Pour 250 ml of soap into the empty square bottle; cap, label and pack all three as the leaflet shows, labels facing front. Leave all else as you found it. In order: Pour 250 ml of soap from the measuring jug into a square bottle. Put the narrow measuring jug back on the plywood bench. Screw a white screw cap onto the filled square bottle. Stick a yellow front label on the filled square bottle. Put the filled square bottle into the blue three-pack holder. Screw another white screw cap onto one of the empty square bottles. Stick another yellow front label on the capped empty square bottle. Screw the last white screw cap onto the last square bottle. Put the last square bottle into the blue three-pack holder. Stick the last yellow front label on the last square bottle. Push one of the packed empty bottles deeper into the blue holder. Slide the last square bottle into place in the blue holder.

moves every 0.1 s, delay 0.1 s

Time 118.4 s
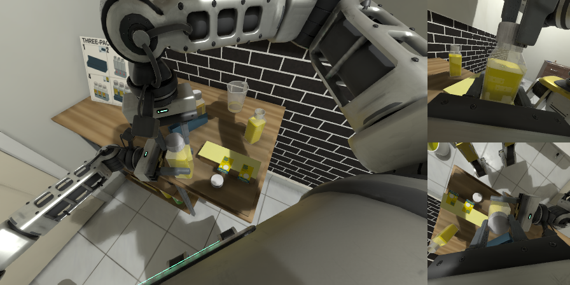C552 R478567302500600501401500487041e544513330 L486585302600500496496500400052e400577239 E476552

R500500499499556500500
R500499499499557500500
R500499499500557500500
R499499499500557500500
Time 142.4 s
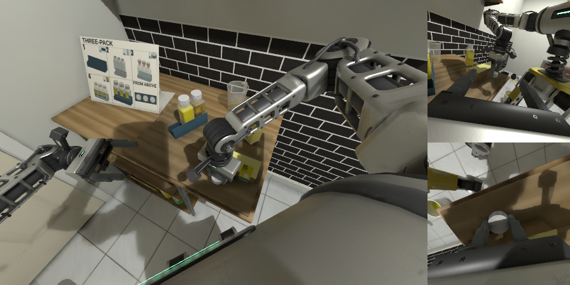C552 R505609303500600501416499555041e568532330 L443585302600499499499499400094e390567233 E476552

R511450515
R512449516500499500500
R513449517500498500500
R514452518
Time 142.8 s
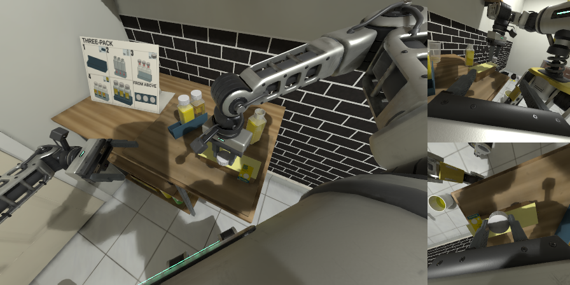C552 R509591309500600500416499553041e576523327 L443585302600499499499499400094e390567233 E476552

R516459522500499499500
R519467526500499499500e522488486
R524476532e525493484
R528484537500499500500
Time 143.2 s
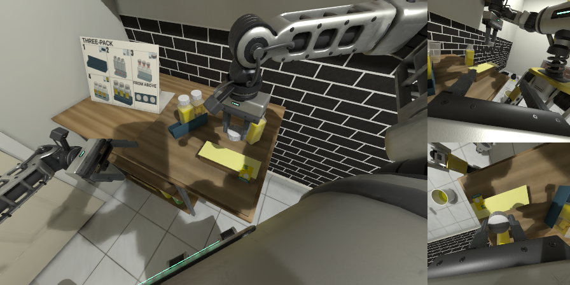C552 R516574319500600500414500552041e587516321 L443585302600499499499499400094e390567233 E476552

R530493540500499500500
R531499542500499499500
R533506543500499499500
R534510544
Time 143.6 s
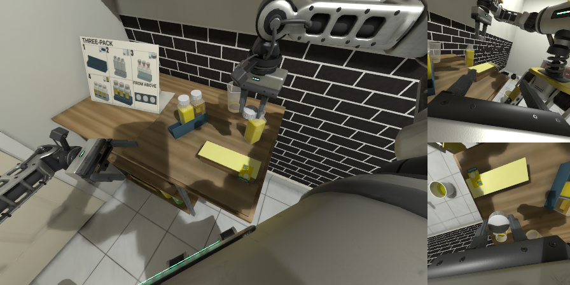C552 R531572339500600499414501550041e598519314 L443585302600499499499499400094e390567233 E476552

R533516544501498500500
R530519540
R519514525
hold
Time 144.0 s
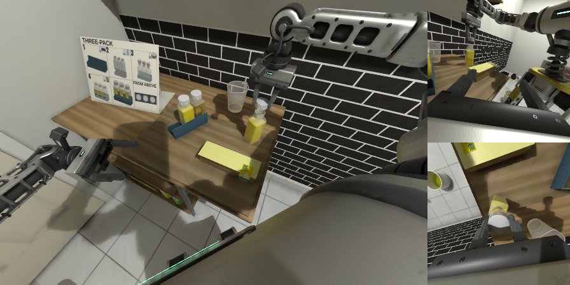C552 R543578354500600499413500549041e601522312 L443585302600500499499499400094e390567233 E476552

hold
hold
hold
hold
